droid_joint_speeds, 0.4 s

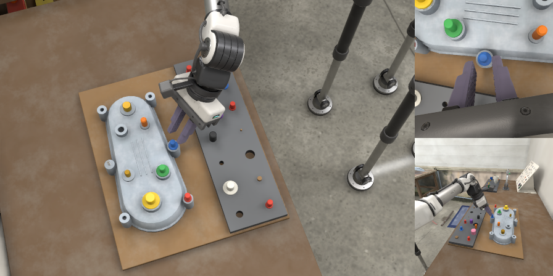R joints 41 92 -83 115 68 -78 -122, 779 163 89, 50 16 -85, 30 -95 -1, 22. Torso joints 567. Base. Camera 885 650 1134, -14 -39 -91, -93 36 -1

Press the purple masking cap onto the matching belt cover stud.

[0.33, -0.01, 0.08, 0.64, 0.02, -0.18, 0.31, 0.70, 0.000, 0.000, 0.000, 0.000]
